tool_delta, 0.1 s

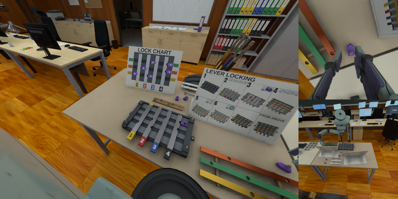R 561 412 119, -1 100 0, 75 0 66, 28. Base. Camera 514, 0 68 73, 100 0 0

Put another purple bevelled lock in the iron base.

R485506522499500488500 B500500500
